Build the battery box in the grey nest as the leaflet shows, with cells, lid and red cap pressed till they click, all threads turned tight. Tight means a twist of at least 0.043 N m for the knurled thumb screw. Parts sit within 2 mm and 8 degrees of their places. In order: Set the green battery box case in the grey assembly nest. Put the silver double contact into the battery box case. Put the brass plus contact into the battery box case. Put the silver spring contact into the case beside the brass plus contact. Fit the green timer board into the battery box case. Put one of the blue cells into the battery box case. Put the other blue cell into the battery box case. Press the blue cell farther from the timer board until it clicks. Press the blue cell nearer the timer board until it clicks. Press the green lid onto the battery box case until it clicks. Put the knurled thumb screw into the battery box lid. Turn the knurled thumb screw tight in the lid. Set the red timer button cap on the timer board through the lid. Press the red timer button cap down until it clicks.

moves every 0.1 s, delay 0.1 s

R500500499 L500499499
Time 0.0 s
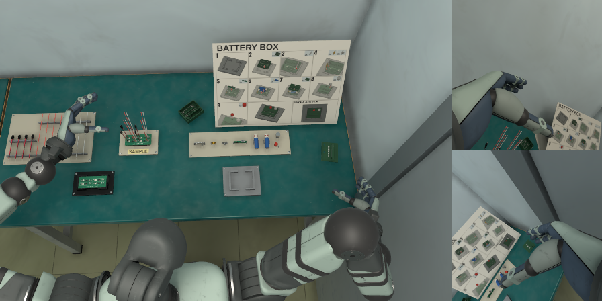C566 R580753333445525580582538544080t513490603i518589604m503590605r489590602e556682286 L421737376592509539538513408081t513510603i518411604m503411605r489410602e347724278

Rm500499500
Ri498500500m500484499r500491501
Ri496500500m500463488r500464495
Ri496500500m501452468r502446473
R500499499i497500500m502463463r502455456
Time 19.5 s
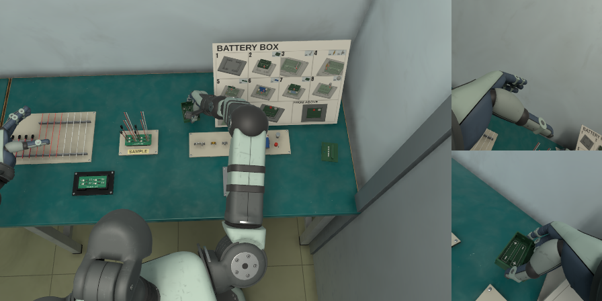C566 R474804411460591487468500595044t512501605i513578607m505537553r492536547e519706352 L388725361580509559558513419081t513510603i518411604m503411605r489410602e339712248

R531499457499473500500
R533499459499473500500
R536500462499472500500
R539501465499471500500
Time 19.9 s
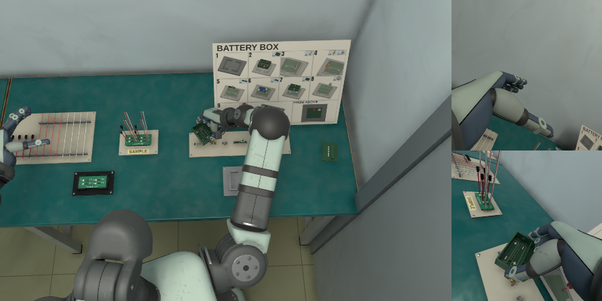C566 R489803390470591471430500571044t512501605i513578607m505537553r492536547e529705349 L388725361580509559558513419081t513510603i518411604m503411605r489410602e339712248

R539501469499471499500
R537501472499472499500
R534502477500472500500
R530502481500471500500
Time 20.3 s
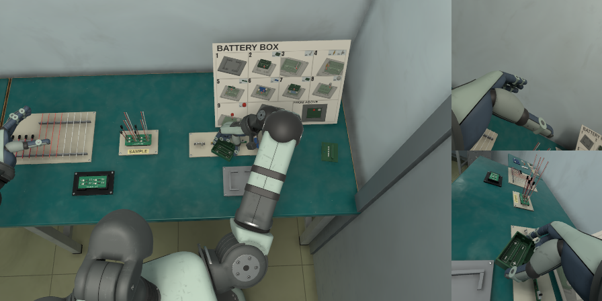C566 R506803378485591461407500536044t512501605i513578607m505537553r492536547e535709349 L388725361580509559558513419081t513510603i518411604m503411605r489410602e339712248

R523502485499472499500
R515502490499475499500
R508501494500481500500
R504500496500488500500
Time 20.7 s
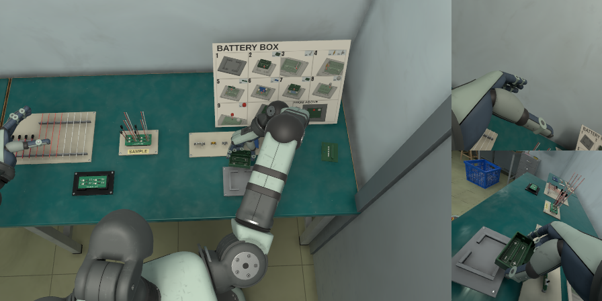C566 R514805374500591458400500500044t512501605i513578607m505537553r492536547e535715351 L388725361580509559558513419081t513510603i518411604m503411605r489410602e339712248

R501500497499494500500
hold
R500499499
hold
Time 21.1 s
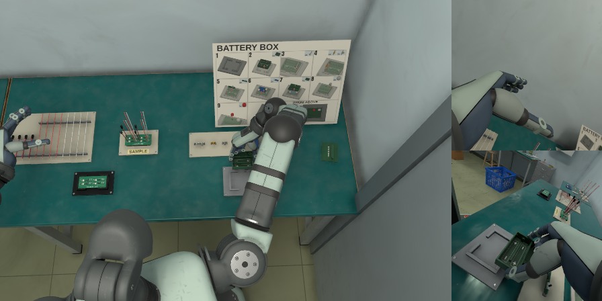C566 R514805373502590457400500494044t512501605i513578607m505537553r492536547e535717351 L388725361580509559558513419081t513510603i518411604m503411605r489410602e339712248

hold
hold
R499500499
R498500499
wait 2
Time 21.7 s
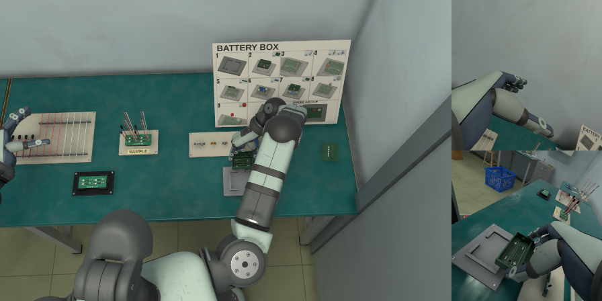C566 R513805374502590457400500494044t512501605i513578607m505537553r492536547e534717351 L388725361580509559558513419081t513510603i518411604m503411605r489410602e339712248

R500499499
hold
R500499499501500500500 B496501500
B485505500
B473510500
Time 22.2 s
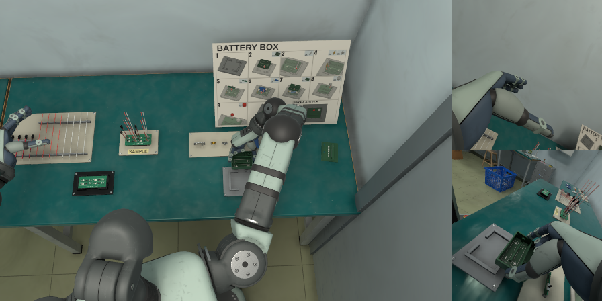C566 R513805372502590457400500494044t512501605i513578607m505537553r492536547e534716349 L389725360580510559558513419081t513510603i518411604m503411605r489410602e339712245

B468512500
B474509500
hold
hold
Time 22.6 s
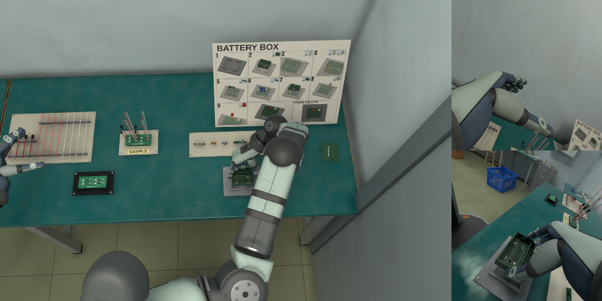C566 R513803358502591459400500494044t512501605i513578607m505537553r492536547e534716338 L388724344580509559558514420081t513510603i518411604m503411605r489410602e339712234

hold
hold
hold
hold
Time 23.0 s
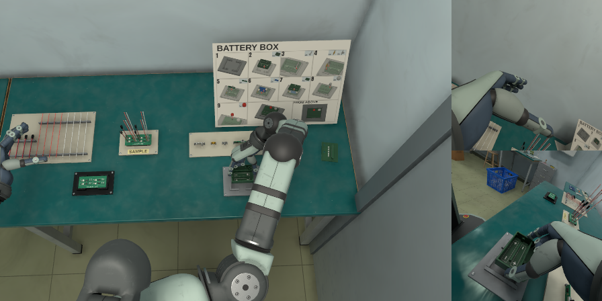C566 R514805361502591458400500495044t512501605i513578607m505537553r492536547e534716339 L389725349580510559558513419081t513510603i518411604m503411605r489410602e339712235

hold
hold
hold
hold
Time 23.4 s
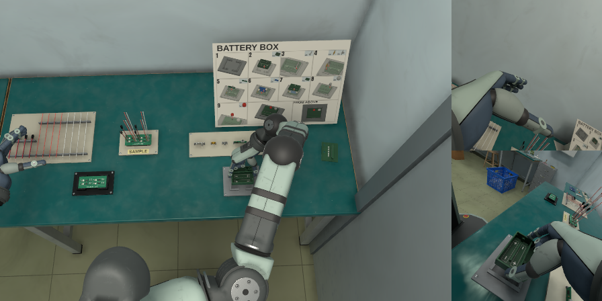C566 R513805361502591458400500494044t512501605i513578607m505537553r492536547e534716338 L388725348580509559558513419081t513510603i518411604m503411605r489410602e339712235

R500506499503500498500
R501512498506500495500
R501514499506500495500
R500512500505500496500
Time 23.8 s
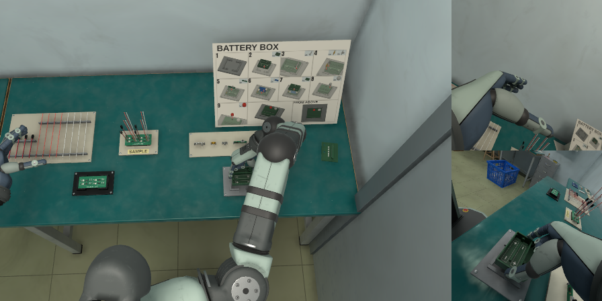C566 R514810361508593464400506495044t512501605i513578607m505537553r492536547e529716340 L388725348580509559558513419081t513510603i518411604m503411605r489410602e339712235

R500509499
R500505498
R499502497
R498500497
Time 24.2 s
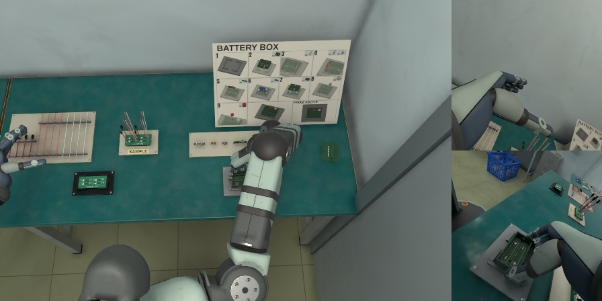C566 R514812360509593466400507495044t512501605i513578607m505537553r492536547e527716340 L388725348580509559558513419081t513510603i518411604m503411605r489410602e339712235

R498500497499500501500
R499501498498500502500
R501502499496500503500
R501503500496500503500
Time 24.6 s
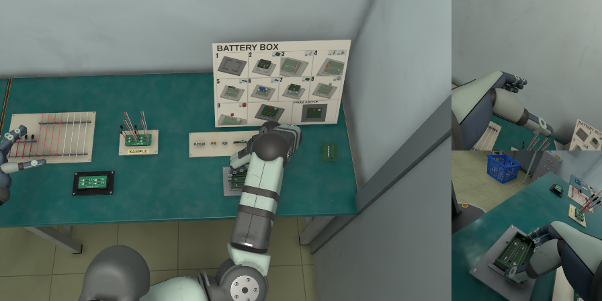C566 R513813360506592462400504495044t512501605i513578607m505537553r492536547e529719340 L388725348580509559558513419081t513510603i518411604m503411605r489410602e339712235

R501503501497500503500
R501502500498500502500
R501501500498500502500
R501501500
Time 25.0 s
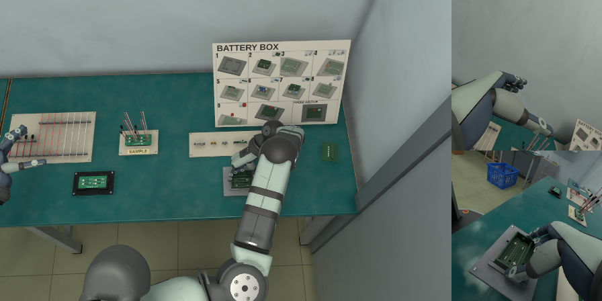C566 R513814360503591459400501494044t513501605i513578607m505537553r492536547e533723340 L388725348580509559558513419081t513510603i518411604m503411605r489410602e339712235

hold
R501500499499500500500
hold
Rt499512500i501488501r500501500
